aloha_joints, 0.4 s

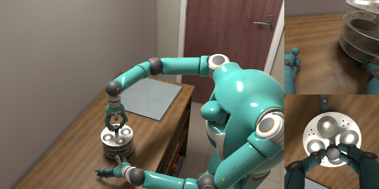R joints 87 43 -63 69 -97 94 -137, 575 -170 176, 2 -1 -100, 100 0 2, 23, tips 0 -19 146, 12 20 146, -12 22 146. L joints 52 15 -32 57 -97 36 -145, 631 -53 37, 45 -78 -44, -86 -50 1, 126, tips 0 75 145, 12 -74 147, -12 -74 147. Torso joints 479. Base. Camera 627 840 1091, -15 -80 -58, -98 20 -3
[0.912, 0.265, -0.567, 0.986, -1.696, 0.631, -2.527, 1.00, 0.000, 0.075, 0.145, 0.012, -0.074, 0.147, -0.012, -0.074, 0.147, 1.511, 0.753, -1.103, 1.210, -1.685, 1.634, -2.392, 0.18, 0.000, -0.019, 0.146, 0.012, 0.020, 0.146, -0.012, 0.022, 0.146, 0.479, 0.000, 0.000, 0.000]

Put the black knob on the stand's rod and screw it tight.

[0.911, 0.265, -0.571, 0.987, -1.706, 0.624, -2.528, 1.00, 0.000, 0.073, 0.146, 0.012, -0.074, 0.147, -0.012, -0.074, 0.147, 1.500, 0.746, -1.083, 1.205, -1.702, 1.643, -1.585, 0.05, 0.000, 0.005, 0.134, 0.012, 0.002, 0.140, -0.012, 0.003, 0.140, 0.479, 0.000, 0.000, 0.000]
